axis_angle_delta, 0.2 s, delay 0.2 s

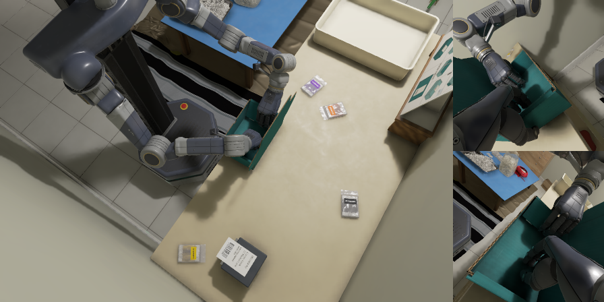R 535 -31 20, 5 -12 -99, -3 99 -12, 14, tips 15 32 124, 21 60 126, 4 62 125, -13 62 122, -28 64 109. L 529 119 33, 12 -5 -99, -1 100 -6, 46, tips 15 -19 124, 20 -78 125, 4 -80 125, -12 -76 122, -28 -78 109. Base. Camera 796 -418 1194, -26 26 -93, 83 56 -7

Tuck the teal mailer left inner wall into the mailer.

right position: -0.1 0.0 -1.2; rotation: -0.96 0.28 -0.01 0.9; gripper: 2.6; thumb: 0.0 0.0 0.0; index: 0.2 2.4 0.2; middle: 0.0 0.0 0.0; ring: 0.0 0.0 0.0; little: 0.0 0.0 0.0
left position: 0.3 0.7 -1.2; rotation: 0.67 0.74 0.08 4.4; gripper: 3.2; thumb: -0.1 -0.9 -0.2; index: 0.0 0.7 -0.1; middle: 0.0 0.5 -0.1; ring: 0.0 0.5 0.0; little: 0.0 0.3 0.0
base: 0.0 0.0 0.0
